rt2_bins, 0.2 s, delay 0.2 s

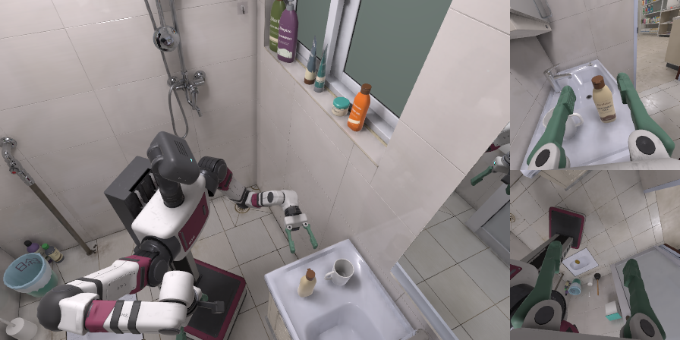R 271 -287 1147, 0 0 -100, 0 -100 0, 100. L 488 104 998, 55 -83 -9, -83 -56 0, 70. Camera 518 -449 2016, -25 62 -75, 93 37 0

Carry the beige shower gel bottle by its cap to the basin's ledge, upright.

0 128 128 128 128 128 128 0 128 129 128 128 128 128 78
